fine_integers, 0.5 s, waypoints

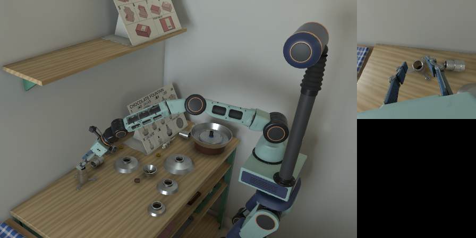R 785 416 903, 59 27 -76, 40 -91 0, 62. Base. Camera -223 1291 1897, 43 -75 -50, -85 -53 6
78481,41622,90287,-27563,-5810,-10163,6153,0,0,0

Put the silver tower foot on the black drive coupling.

78819,41526,86963,-27583,-5817,-10225,6153,25,4,0
